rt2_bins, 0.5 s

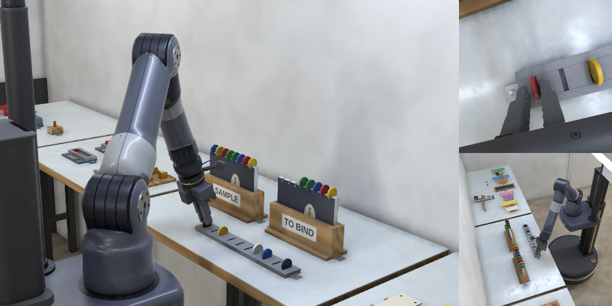R 489 294 858, 33 0 -94, 1 -100 0, 16. Base. Camera -542 -1137 1569, 59 76 -28, 79 -61 1

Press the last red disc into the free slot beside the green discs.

0 130 128 124 128 128 128 218 128 128 128
